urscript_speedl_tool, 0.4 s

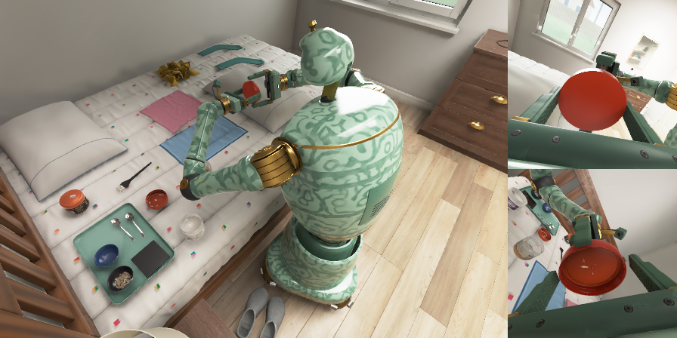R 9 583 912, -89 6 -45, -15 -97 17, 110. L -2 584 906, 76 0 65, 64 -23 -74, 93. Base. Camera 923, 2 76 65, 100 -2 0

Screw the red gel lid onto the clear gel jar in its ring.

speedl(in_tool([0.000, 0.000, -0.053, 0.00, 0.00, 0.00]), a=5) # right
rq_move(0) # right
speedl(in_tool([0.000, 0.000, 0.000, 0.00, 0.00, 0.00]), a=5) # left
rq_move(93) # left
set_base([0.000, 0.000, 0.000])
